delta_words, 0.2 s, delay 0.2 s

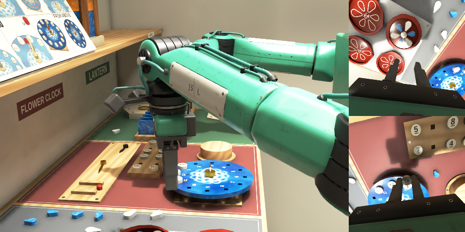R -16 363 968, 0 100 1, 16 -1 99, 21. L -15 298 681, 0 100 0, -11 0 99, 36. Base. Camera 435, -1 26 96, 100 3 0

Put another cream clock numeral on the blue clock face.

R right 28 near 90 tipaway 0 close 21 L right 0 B500500500
